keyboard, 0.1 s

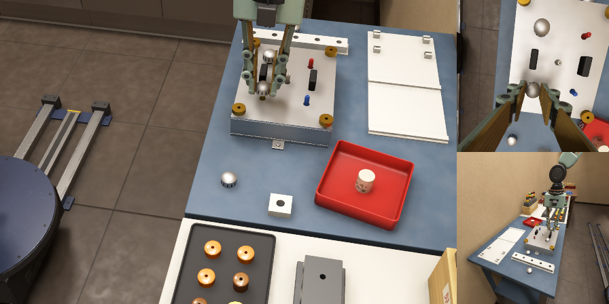R 78 686 809, 0 100 0, 99 0 -17, 29. Camera 782, 1 74 67, 100 -1 0

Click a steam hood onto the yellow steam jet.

> f4 x27
